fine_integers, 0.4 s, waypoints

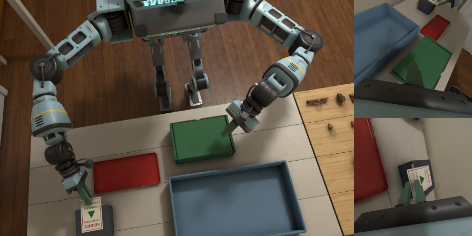R 750 -444 82, 76 26 -60, 62 0 79, 12. L 610 94 154, 32 -63 -70, -89 -46 0, 0. Base. Camera 888 -96 1104, -36 2 -93, 17 99 -4
75023,-44405,8174,16245,18557,10784,1232,60965,9368,15375,22017,-13420,9175,0,0,0,0

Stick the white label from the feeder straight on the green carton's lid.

75516,-44397,9067,16174,18501,10840,32,60974,9360,15387,22011,-13433,9189,0,8,-3,1
